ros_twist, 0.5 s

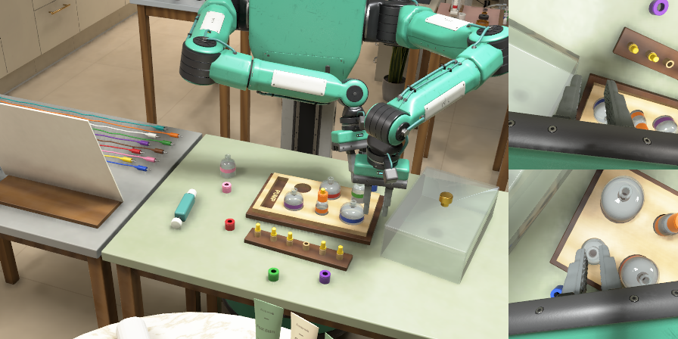R 510 203 91, 36 21 -91, 50 -86 0, 15. L 703 247 138, 0 0 -100, 1 -100 0, 28. Base. Camera 1887 216 959, -83 -17 -53, -21 98 1

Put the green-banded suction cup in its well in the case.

right_twist: {linear: {x: 0.000, y: 0.000, z: -0.019}, angular: {x: 0.00, y: 0.00, z: 0.00}}
right_gripper: {position: 0.009}
left_twist: {linear: {x: 0.000, y: 0.000, z: 0.000}, angular: {x: 0.00, y: 0.00, z: 0.00}}
left_gripper: {position: 0.028}
cmd_vel: {linear: {x: 0.000, y: 0.000}, angular: {z: 0.000}}
